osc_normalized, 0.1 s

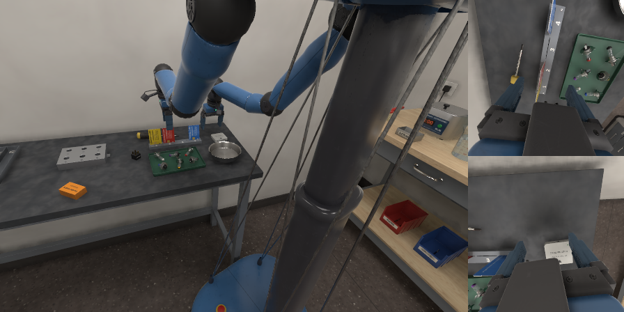R 630 -140 62, 18 -2 -98, -14 -99 0, 88. L 641 93 123, 0 0 -100, -96 27 0, 86. Base. Camera -306 490 608, 63 -55 -54, -61 -79 8

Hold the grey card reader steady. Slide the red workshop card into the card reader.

[-0.094, -0.027, -0.014, -0.009, 0.015, -0.017, -0.87, 0.008, -0.003, -0.033, 0.005, 0.002, -0.001, 0.03, 0.000, 0.000, 0.000]
